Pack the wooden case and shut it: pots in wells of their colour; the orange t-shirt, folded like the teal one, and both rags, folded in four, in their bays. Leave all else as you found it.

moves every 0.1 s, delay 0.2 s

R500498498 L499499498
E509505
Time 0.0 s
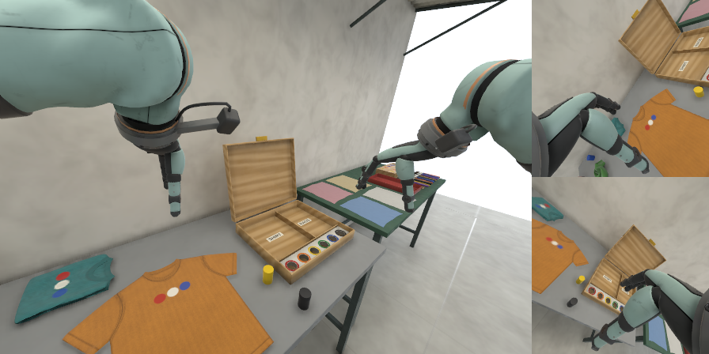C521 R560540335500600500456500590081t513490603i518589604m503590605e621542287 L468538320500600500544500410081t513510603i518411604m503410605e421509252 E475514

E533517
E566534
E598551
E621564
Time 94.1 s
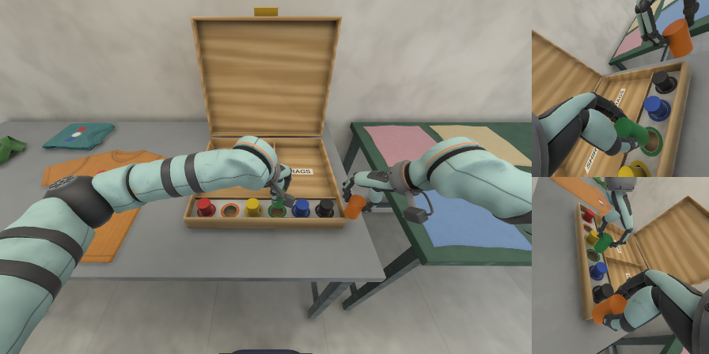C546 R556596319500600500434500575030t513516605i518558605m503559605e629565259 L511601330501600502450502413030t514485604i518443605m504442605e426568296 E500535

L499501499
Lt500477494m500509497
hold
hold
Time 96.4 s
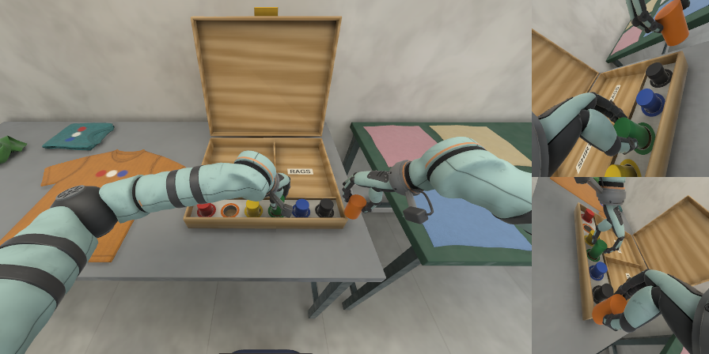C546 R556596319500600500434500575030t513516605i518558605m503559605e629565259 L511608330501600502450502413030t513485604i518443605m504442605e426573295 E500535

L499502499
L499502499
L500502499
L500503499
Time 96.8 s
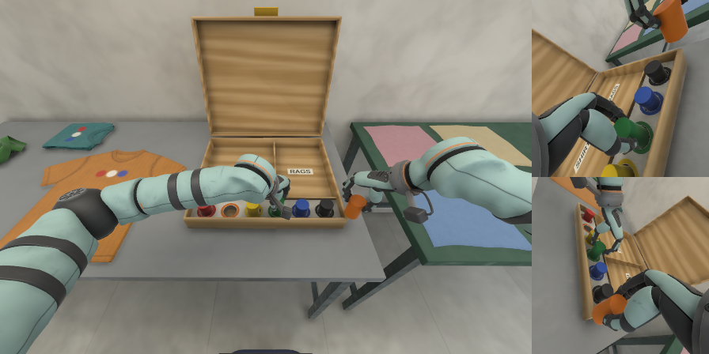C546 R556596319500600500434500575030t513516605i518558605m503559605e629565259 L511610330501600502450502413030t513485604i518443605m504442605e426574294 E500535

L499503498t502477494
L499502498
L499502499
L499502499
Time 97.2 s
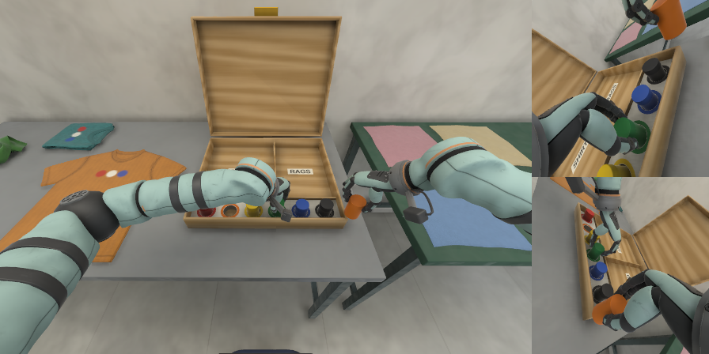C546 R556596319500600500434500575030t513516605i518558605m503559605e629565259 L511612330501600502450502413030t513485604i518443605m504442605e426575294 E500535

L499502499
L499502499
L499502499
L499502499
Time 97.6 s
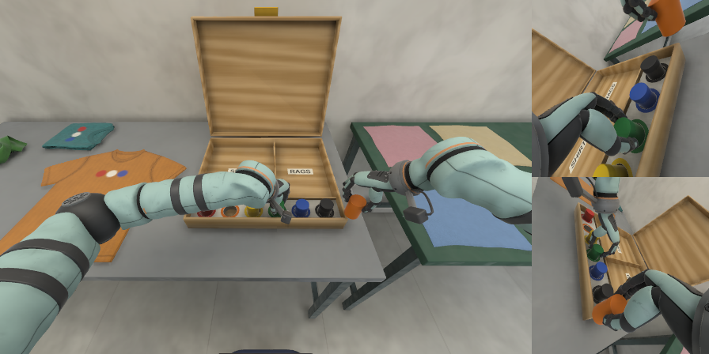C546 R556596319500600500434500575030t513516605i518558605m503559605e629565259 L511613330501600502450502413030t513485604i518443605m504442605e426576293 E500535

hold
L499501499
hold
hold
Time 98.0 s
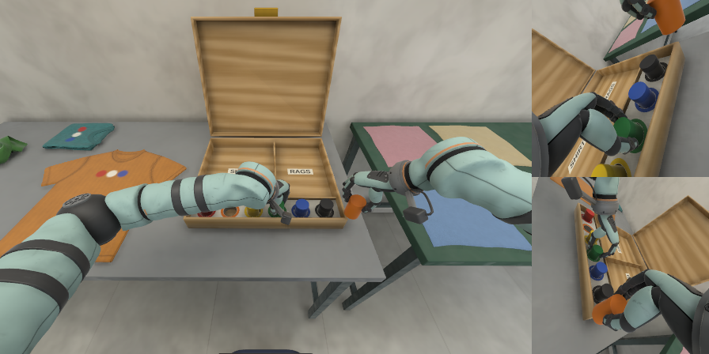C546 R556596320500600501434500575030t513516605i518558605m503559605e629565259 L511614330501600502450502413030t513485604i518443605m504442605e426577294 E500535

L499498499
hold
hold
L499499499
L499498499
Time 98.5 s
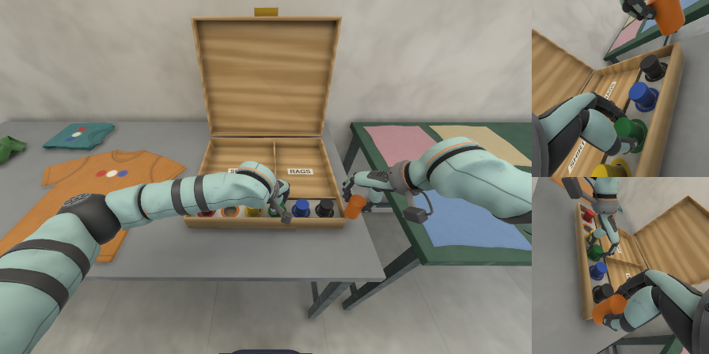C546 R556596320500600500434500575030t513516605i518558605m503559605e629565259 L511614330501600502450502413030t513485604i518443605m504442605e426576293 E500535

hold
hold
hold
Lt502483497i499510497m500507498
Lt500495499i500503499m500502499
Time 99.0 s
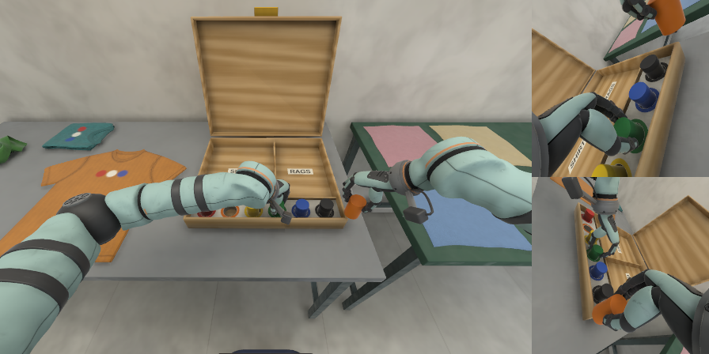C546 R556596319500600500434500575030t513516605i518558605m503559605e629565259 L511614330501600502450502413030t513485604i518443605m504442605e426576293 E500535

Lt500501500i500499500m500499500
Lt500501500i500499500m500498500
Lt500501500i500498500m500498500
Lt500502500i500498500m500498500
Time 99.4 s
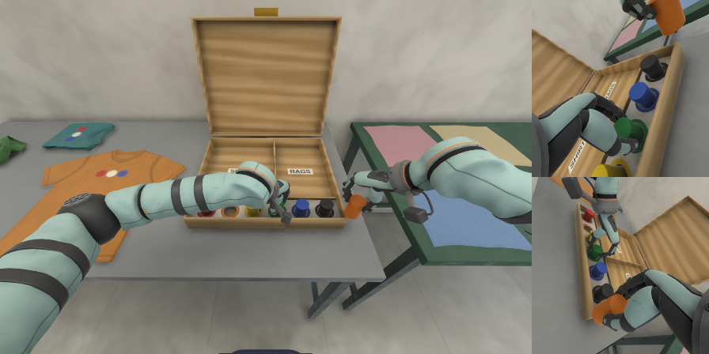C546 R556596319500600501434500575030t513516605i518558605m503559605e629565259 L511614330501600502450502413033t513487605i518442605m504441605e426576293 E500535

Lt500505500i500492500m500493500
Li500492500m500493500
Lt500501500
hold
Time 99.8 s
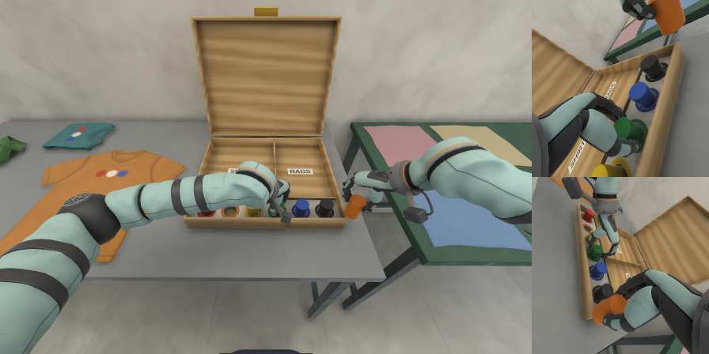C546 R556596319500600500434500575030t513516605i518558605m503559605e629565259 L511614330501600502450502413041t513490605i518437605m504436606e426576293 E500535

Rt501522494m500491497 Lt500498500
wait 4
L499497499
L499494499
L499488499
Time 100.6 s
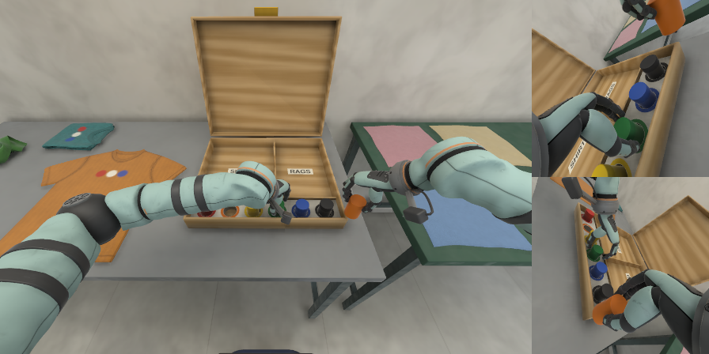C546 R556596319500600500434500575030t513516604i517558605m502558605e629565259 L511614330501600502450502413045t513489605i518432605m504432605e426576293 E500535

L499483499
L499481498
L499482498
L499485499
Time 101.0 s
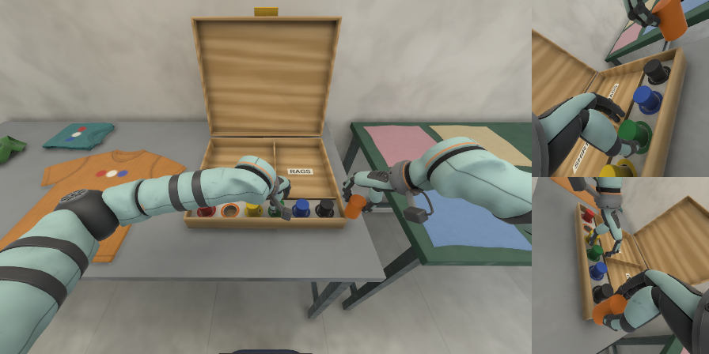C546 R556596319500600500434500575030t513516604i517558605m502558605e629565259 L511610330501600502450502413045t513489605i518432605m504432605e426574294 E500535

L499490499
hold
hold
R498498499 L497498500
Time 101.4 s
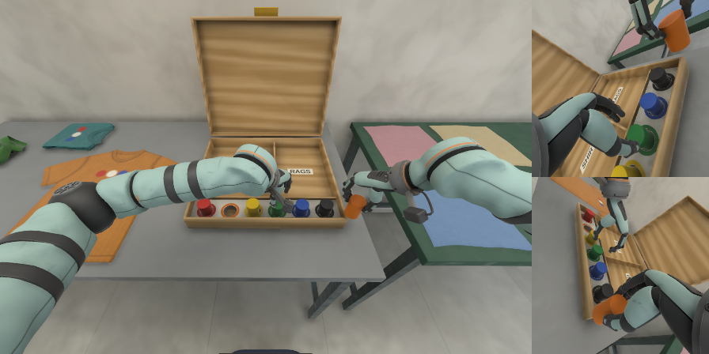C546 R556596320500600500434500575030t513516604i517558605m502558605e629565259 L511604330501600502450502413045t513489605i518432605m504432605e426570295 E500535

R494498499 L490496501
R488498500 L482494502
R482498501 L474492504500499500500
R477498501 L467490505499498500500
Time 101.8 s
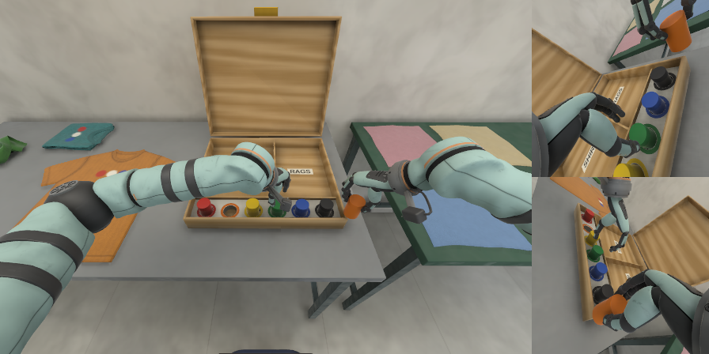C546 R554596320500600501434500575030t513516604i517558605m502558605e629565260 L509603330501600502450502413045t513489605i518432605m504432605e424570295 E500535

R474498501 L462489506499498500500
R473498502 L459488507499497500500
R472498502 L457487507
R471498502 L456488507500498501500
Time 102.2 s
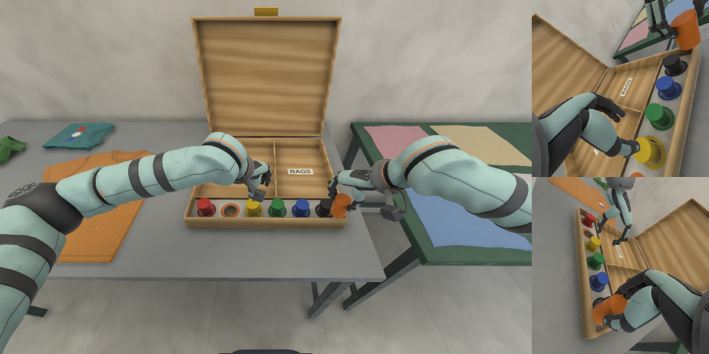C546 R545596320500600500434500575030t513516604i517558605m502558605e624568268 L496600332501600501452502412045t513489605i518432605m504432605e413567291 E500535

R471498502 L457488507500497501500
R470498502 L457488507499497500500
R467498503500501501500 L457490506499498500500
R465498503500502501500e469508523 L457491504500498501500
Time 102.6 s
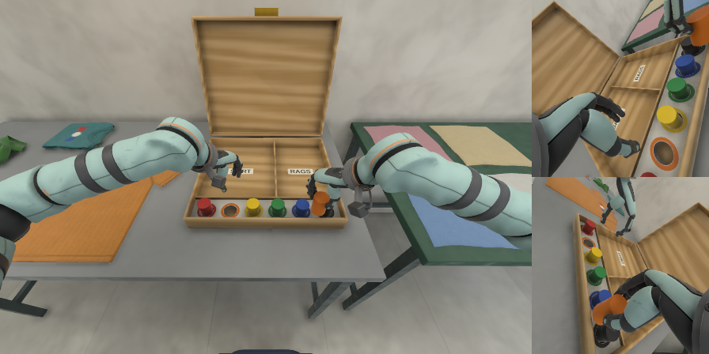C546 R533596322501600500434500576030t513516604i517558605m502558605e615570277 L477595336501600501455501411045t513489605i518432605m504432605e399562284 E500535

R461498504501503501500 L457492503500498501500
R459498505501504501500 L457493503500498500500
R458498506500504501500 L457494503500497500500
R457498506500504501500 L458494502
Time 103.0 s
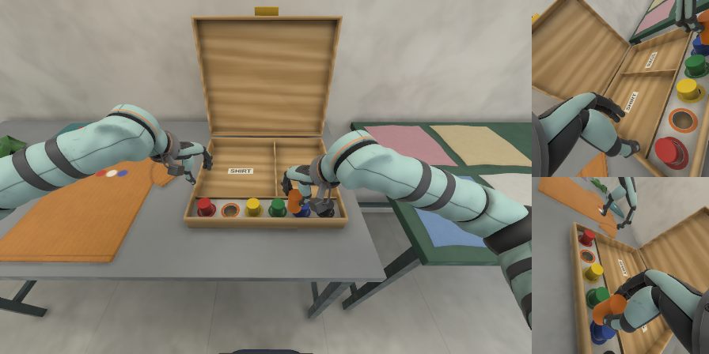C546 R517596323500600500437500577030t513516604i517558605m502558605e602572288 L458591338500600500458500409045t513489605i518432605m504432605e388558274 E500535

R456498505501504502500 L458494502500498501500
R457498505501504502500 L458495502500497501500
R459499505501504501500 L459495502500497500500
R461499505501504502500 L462494501500498500500
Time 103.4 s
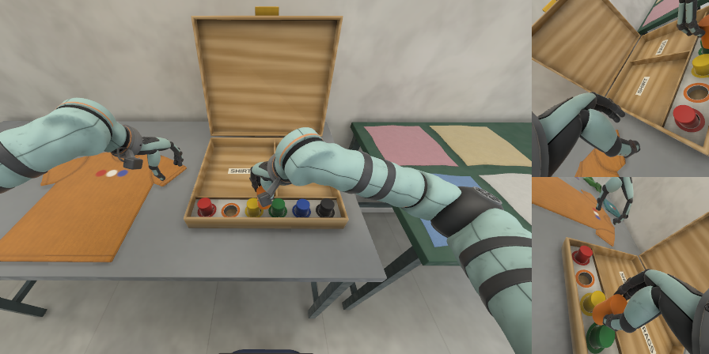C546 R498596326498600500442499581030t513516604i517558605m502558605e584571296 L439589339500600500461500408045t513489605i518432605m504432605e380554263 E500535

R468501504500503502500 L468494501
R476504503500502501500 L476495501500499501500
R486507502 L486497500
R494508501501501501500 L494498499500499500500
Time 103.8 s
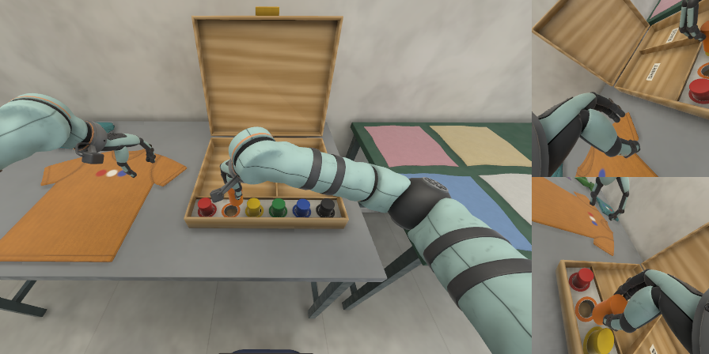C546 R481596328497600500446498584030t513516604i517558605m502558605e567570299 L422587340501600500464500407045t513489605i518432605m504432605e376550255 E500535

R499509499
R501509499
R501507499 L501498499
R501505499t500522494i500485495
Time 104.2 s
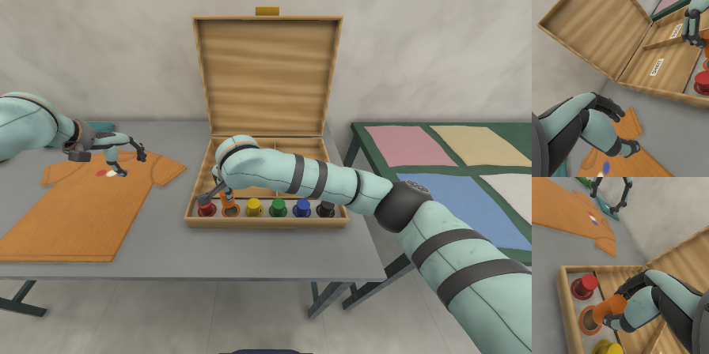C546 R476600329497600501448498585030t513516604i517558605m502558605e563572299 L417587340500600500465500406045t513489605i518432605m504432605e375549253 E500535

hold
hold
hold
hold
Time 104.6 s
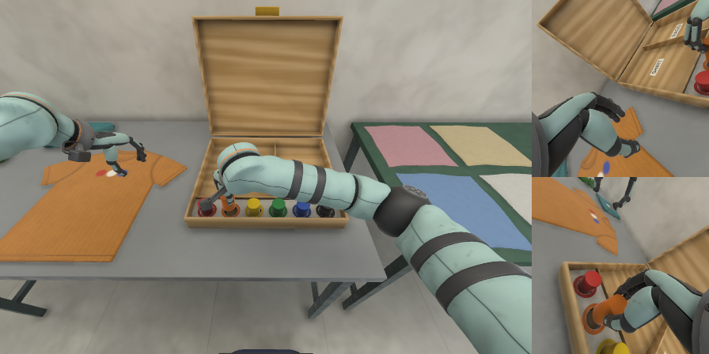C546 R476603329497600501448497585030t512516604i518557605m502558605e563574298 L417587340500600500465500406045t513489605i518432605m504432605e375549253 E500535

hold
R502498499t503523495 L503498499
hold
hold
Rt502517496i499490497m501493497
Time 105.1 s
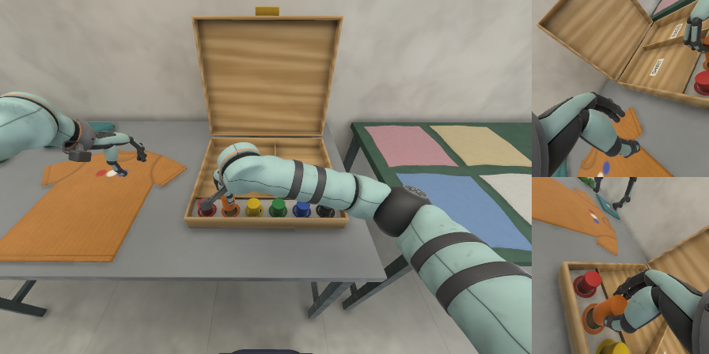C546 R476603329497600501447497585030t511515604i519557605m502558605e563574298 L417587340500600500465500406045t513489605i518432605m504432605e375549253 E500535

Rt502516497
hold
R501499499m501493498
R501500499
